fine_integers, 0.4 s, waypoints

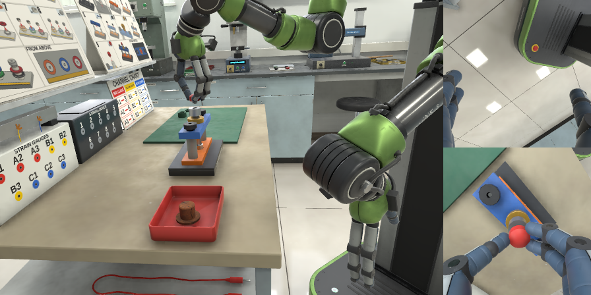R 538 -322 975, -1 2 -100, -23 97 2, 17, tips 0 -16 144, 12 18 146, -12 17 146. L 418 116 740, -30 7 -95, -94 -19 28, 126, tips 0 75 145, 12 -74 147, -12 -74 147. Base. Camera 884 341 1114, -50 -79 -36, -83 55 -5
53755,-32211,97491,3599,-31147,-287,1693,0,-1647,14415,1152,1823,14593,-1152,1689,14574,41828,11572,74034,22864,-19037,-4181,12610,0,7518,14543,1152,-7409,14653,-1151,-7409,14653,0,0,0

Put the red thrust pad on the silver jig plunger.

53825,-32112,97195,3614,-31186,-442,250,0,-757,14030,1152,949,14305,-1151,976,14348,41808,11543,74047,22858,-19029,-4183,12610,0,7519,14542,1152,-7410,14652,-1151,-7410,14652,-15,6,1
